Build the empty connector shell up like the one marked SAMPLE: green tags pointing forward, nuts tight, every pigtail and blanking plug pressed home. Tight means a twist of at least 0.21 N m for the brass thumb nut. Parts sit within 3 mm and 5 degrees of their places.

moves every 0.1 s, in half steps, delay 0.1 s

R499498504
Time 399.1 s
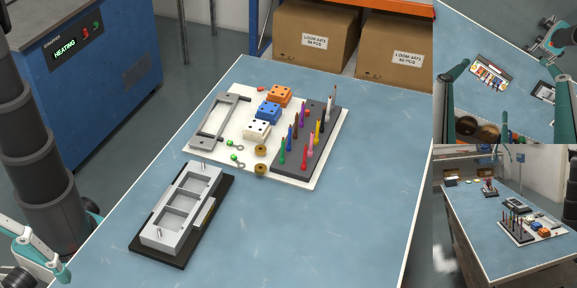C542 R424617326500600500546500589175t500404700i583548700m417548700e332551330

B500503500
B500510500
R501496504 B500520500
B500531500
B500541500
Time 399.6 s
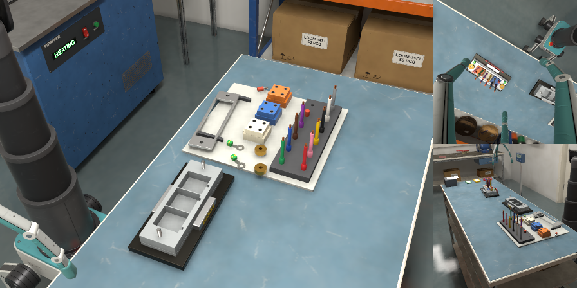C542 R426618330500600501546499589175t500404700i583548700m417548700e334551334

B500549500
B500556500
B500562500
B500566500
B500569500
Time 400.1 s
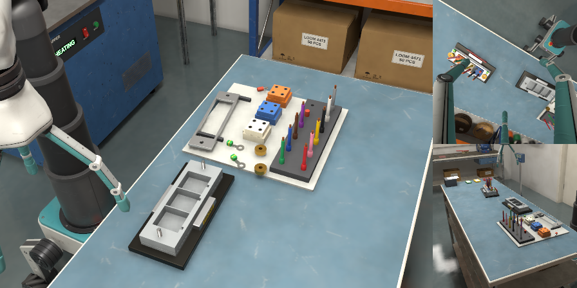C542 R440617356500600500546500589175t500404700i583548700m417548700e347551357

B500571500
B500571499
B500569499
B500566500
B500561500
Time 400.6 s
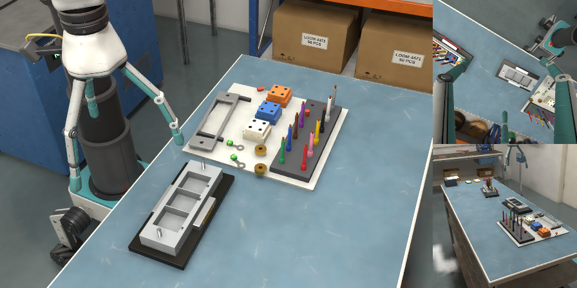C542 R458617392500600500546500589175t500404700i583548700m417548700e366551395

B500555500
B500547500
B500539500
B500530500
B500520500
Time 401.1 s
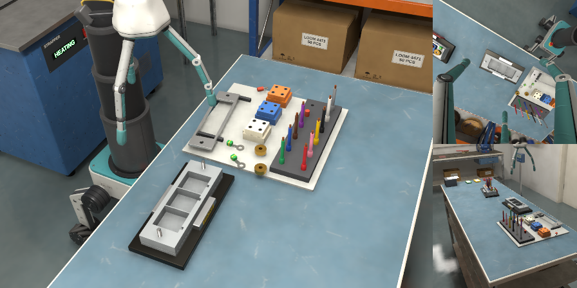C542 R469617412500600500546500589175t500404700i583548700m417548700e376551416

B500509500
hold
hold
hold
hold
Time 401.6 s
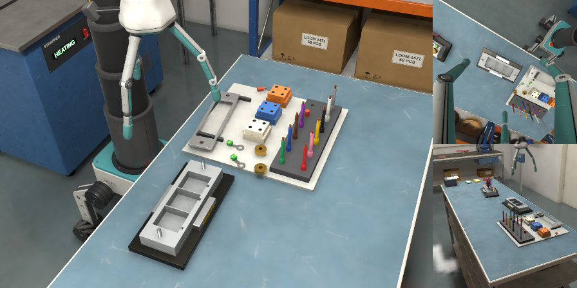C542 R469618413500600500546500589175t500404700i583548700m417548700e377550418

hold
hold
hold
hold
hold
